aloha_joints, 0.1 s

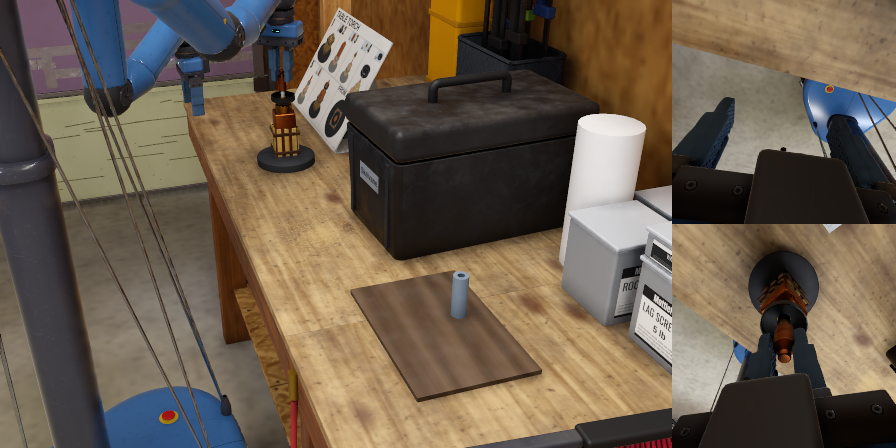R joints -51 47 60 0 -107 0, 460 255 218, 0 0 -100, 78 -63 0, 21. L joints 46 -9 124 0 -114 -46, 281 422 122, 1 1 -100, 0 -100 -1, 94. Torso joints 803. Base. Camera -49 -1381 728, 32 82 -47, 93 -37 -1
[0.801, -0.154, 2.167, 0.000, -1.994, -0.802, 1.00, -0.891, 0.818, 1.044, 0.005, -1.862, -0.001, 0.22, 0.803, 0.000, 0.000, 0.000]

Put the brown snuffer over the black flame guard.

[0.800, -0.155, 2.168, 0.000, -1.994, -0.802, 1.00, -0.890, 0.807, 1.025, 0.005, -1.831, -0.001, 0.00, 0.803, 0.000, 0.000, 0.000]
